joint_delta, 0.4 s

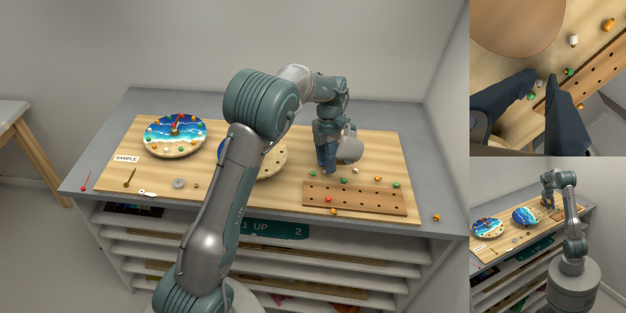R joints 23 32 90 -14 67 -142, 519 -272 44, -22 -15 -96, -79 -55 27, 21. Torso joints 49. Base. Camera -201 -171 789, 68 19 -71, 21 -98 -5

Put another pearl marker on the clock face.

R502512511500480513500
